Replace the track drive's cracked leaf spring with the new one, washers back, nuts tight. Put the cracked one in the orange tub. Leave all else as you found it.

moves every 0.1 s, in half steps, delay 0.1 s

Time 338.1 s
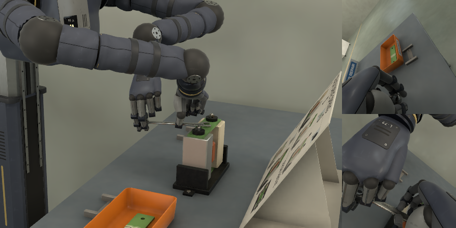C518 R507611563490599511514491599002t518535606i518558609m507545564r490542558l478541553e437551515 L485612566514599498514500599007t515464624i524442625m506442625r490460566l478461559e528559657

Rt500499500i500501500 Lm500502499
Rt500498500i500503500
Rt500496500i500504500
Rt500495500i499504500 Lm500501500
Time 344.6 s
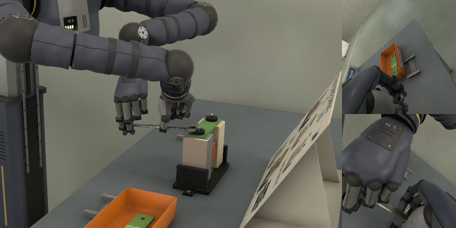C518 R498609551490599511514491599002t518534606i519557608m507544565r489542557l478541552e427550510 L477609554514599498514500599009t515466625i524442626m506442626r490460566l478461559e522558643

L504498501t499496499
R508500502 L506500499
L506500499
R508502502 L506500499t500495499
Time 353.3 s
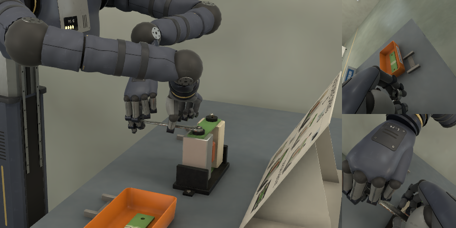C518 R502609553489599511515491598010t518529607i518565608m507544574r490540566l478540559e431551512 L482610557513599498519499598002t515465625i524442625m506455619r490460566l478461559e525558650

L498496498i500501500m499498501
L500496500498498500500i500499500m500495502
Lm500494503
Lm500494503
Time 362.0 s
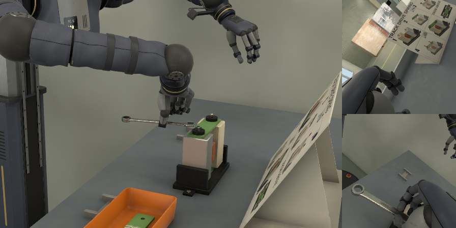C518 R497606551489599511515490598002t518533606i519557608m507545564r490542558l479542552e426549509 L559588653531595491445525580034t515477624i524429625m506428625r490460566l478461559e500544749

L537500547500488498500
L519500525500494498500
L507500508
hold
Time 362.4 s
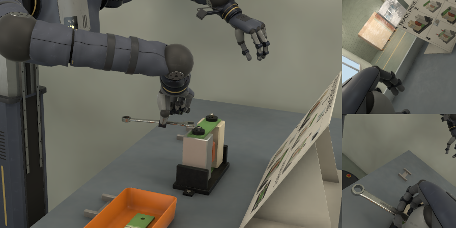C518 R497606551489599511515491598002t518533606i519557608m507545564r490542558l479542552e426549509 L566588662533594493440526576034t515477624i524429625m506428625r490460566l478461559e495542752

hold
R497478503500504500500
R494460509498508498500
R491464521494516490500
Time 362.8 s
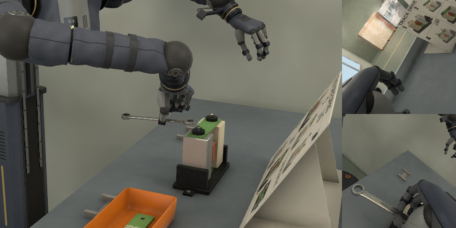C518 R497604552490599511517491598002t518533606i519557608m507545564r490542558l479542552e426548509 L566588661533594494440526576034t515477624i524429625m506428625r490460566l478461559e496542752

R487480532492524488500
R483490539493530486500
R483496541495532485500
R485502542497534485500
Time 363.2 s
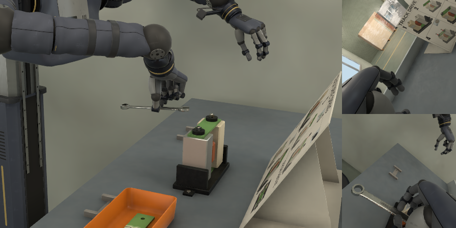C518 R495600558501600506534494594002t518533606i519557608m507545564r490542558l479542552e417545506 L566588661533594494440526576034t515477624i524429625m506428625r490460566l478461559e496542752

R485510542497534487500
R487514540499534487500e473486494
R487518540501534488500e480486496
R487524540502534490500e490490498
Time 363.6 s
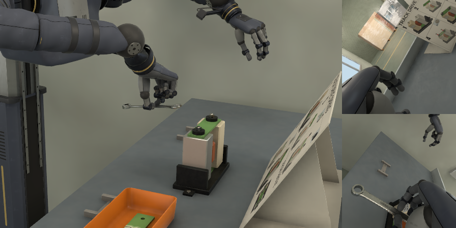C518 R492602567512599503556491582002t518533606i519557608m507545564r490542558l479542552e409542504 L566588661533594494440526576034t515477624i524429625m506428625r490460566l478461559e496542752

R489528543504534491500
R490530543506534493500
R491532541506534493500
R493534539505536495500
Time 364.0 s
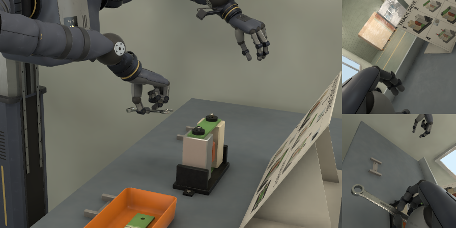C518 R490608576518598502574485566002t518533606i519557608m507545564r490542558l479542552e409544504 L566588661533594494440526576034t515477624i524429625m506428625r490460566l478461559e496543752

R496536538507536495500
R498536536509536498500
R498538536511536498500
R498538538510536500500
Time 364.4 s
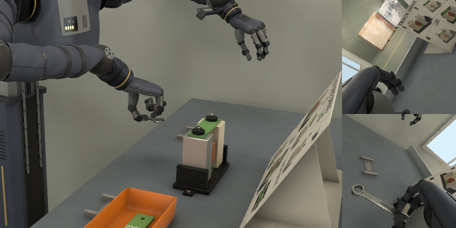C518 R489616584520598503588480543002t518533606i519557608m507545564r490542558l479542552e411560506 L566588661533594494440526576034t515477624i524429625m506428625r490460566l478461559e496543752

R496538538510536502500
R498538536509534504500e529566535
R500538535509534506500e532562540
R500538535508534508500e529562543
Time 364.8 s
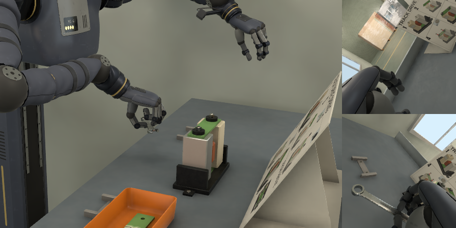C518 R489625593519598505597480517002t518533606i519557608m507545564r490542558l479542552e416576513 L566588661533594494440526576034t515477624i524429625m506428625r490460566l478461559e496543752

R500536537508534508500e528562547
R498536536508534508500e526558551
R500538535508532508500e523554552 L500500502
R501546531508528508500e516550549
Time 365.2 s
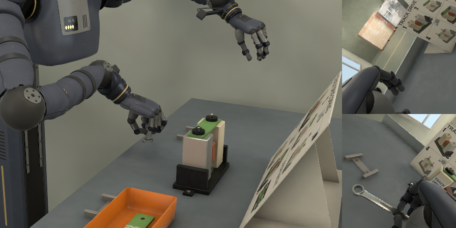C518 R488633600515599508599486491002t518533606i519557608m507545564r490542558l479542552e422589523 L566588661533594494440526576034t515477624i524429625m506428625r490460566l478461559e496542752

R501552525507522506500e507544543
R499550514503514503500e498530528
R499540506
R498522500
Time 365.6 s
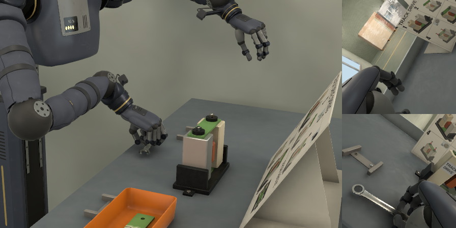C518 R489643605512599510597490476002t518533606i519557608m507545564r490542558l479542552e424598532 L566588662533594494440526576034t515477624i524429625m506428625r490460566l478461559e495542752

hold
Rt499501499r500501499
hold
Ri500496498
Rt500501500i500499500 L498498498
Rt500499500i500501500r500499501
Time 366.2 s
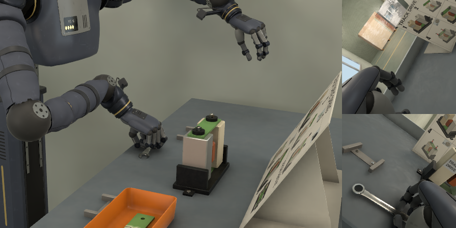C518 R489645605513599510597490476002t518533606i519557608m507545564r490542557l479542552e423599532 L566588662533594494440526576034t515477624i524429625m506428625r490460566l478461559e495542753

Rt500498500i500502500 L500500498
Rt500496501i500504500
Rt500495501i500505500
Rt499490502i499509500m500499504r500500502l500499502
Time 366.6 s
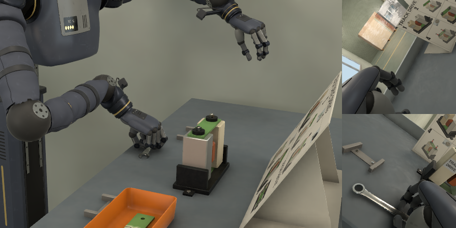C518 R488645605512599510597490476005t518532605i518559608m507545564r490541558l479542552e423599532 L566588661533594494440526576034t515477624i524429625m506428625r490460566l478461559e496542752

R498502500t499489502m500500506l501497503
Rt499490502m499500506r500499506l501498503
Rt499492501m499500505l500499502
Rm500499504r500500504l500500502
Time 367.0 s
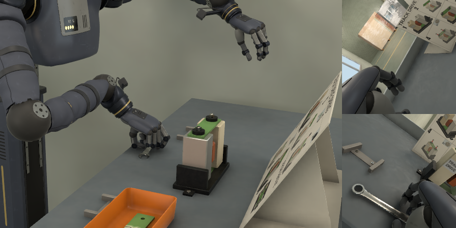C518 R489645605512599510597490476017t517524606i518568608m506544570r490541561l479539555e423599532 L566588661533594494440526576034t515477624i524429625m506428625r490460566l478461559e496542752

Rr500500502
Rl500500502
Rt499497501l500500502
Rt499498501
R498502500t498492501i499507500l500500501
R498482500t496481509i497515508
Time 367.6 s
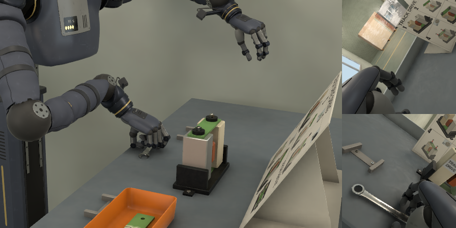C518 R489644605512599510597490476019t517521606i517568608m506543574r490540566l479539559e423599532 L566588661533594494440526576034t515477624i524429625m506428625r490460566l478461559e496542752

R498458500t495477511i498512507
R498434502499500496500t499491507i499508505
R496422501497500493500t500503501e521482497
R498420502t502508499e530478496 L500498502
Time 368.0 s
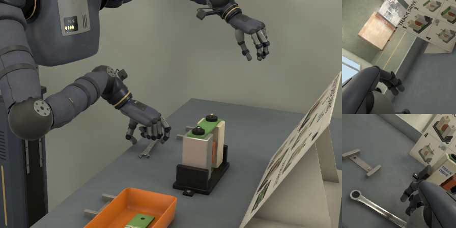C518 R488636605513599510597489476047t513501617i515583615m506543574r490540566l478539559e425598532 L566588661533594494440526576034t515477624i524429625m506428625r490460566l478461559e496543752

R502426500500500500500e533478499
R504440501501500504500e531480501
R504454499501500506500
R502474498
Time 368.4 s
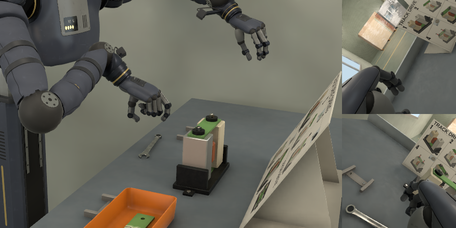C518 R488621605514599509596489476039t515509616i515584616m506543574r490540566l478539559e431593531 L566587662533594494440526576034t515477624i524429625m506428625r490460566l478461559e495542752

hold
R498500500 L498500498
L500500500
hold
